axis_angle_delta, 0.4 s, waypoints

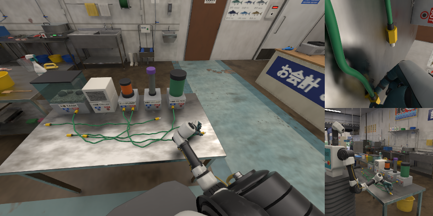R 362 -459 15, -38 -69 -62, 93 -31 -22, 8, tips 13 29 125, 16 60 125, 6 44 74, -10 40 66, -21 39 60. Base. Head -24 42. Camera 82 -37 659, 66 -30 -69, -41 -91 1

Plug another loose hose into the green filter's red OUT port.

position: -0.1 -0.1 -0.3; rotation: 0.69 0.70 -0.19 0.3; gripper: 0.0; thumb: 0.4 2.8 -1.0; index: 0.4 -2.3 -1.1; middle: 0.0 0.0 -0.5; ring: 0.0 0.0 -0.5; little: 0.1 0.0 -0.4
base: 0.0 0.0 0.0
head: 0.1 0.0
